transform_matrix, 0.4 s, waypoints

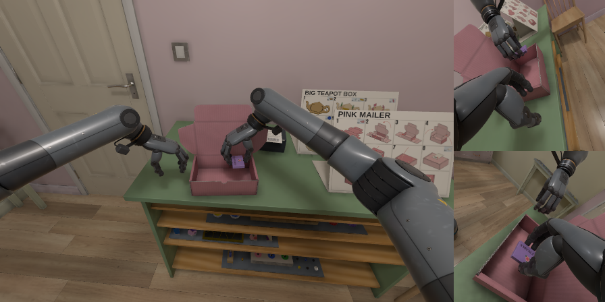R 664 -54 920, 0 0 -100, -5 100 0, 37, tips 16 17 124, 26 71 125, 6 71 125, -15 69 121. L 620 169 916, 0 0 -100, -34 94 0, 50, tips 17 -14 123, 27 -80 125, 6 -81 124, -16 -80 121. Base. Camera 138 -2 1322, 82 -2 -57, -3 -100 0
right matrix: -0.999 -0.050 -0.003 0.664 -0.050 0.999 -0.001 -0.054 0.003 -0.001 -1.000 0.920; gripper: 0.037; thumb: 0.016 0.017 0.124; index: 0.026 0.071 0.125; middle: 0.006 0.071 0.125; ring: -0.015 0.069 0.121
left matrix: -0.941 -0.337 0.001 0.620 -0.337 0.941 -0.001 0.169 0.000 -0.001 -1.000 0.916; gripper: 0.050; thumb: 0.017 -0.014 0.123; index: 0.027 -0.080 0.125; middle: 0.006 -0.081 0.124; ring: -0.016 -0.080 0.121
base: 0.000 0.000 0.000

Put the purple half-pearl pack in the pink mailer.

right matrix: -0.999 -0.050 0.002 0.676 -0.050 0.999 0.002 -0.008 -0.002 0.002 -1.000 0.866; gripper: 0.022; thumb: 0.018 0.028 0.122; index: 0.025 0.064 0.124; middle: 0.006 0.067 0.124; ring: -0.015 0.068 0.121
left matrix: -0.942 -0.337 0.000 0.620 -0.337 0.942 -0.001 0.168 0.000 -0.001 -1.000 0.916; ring: -0.015 -0.080 0.121
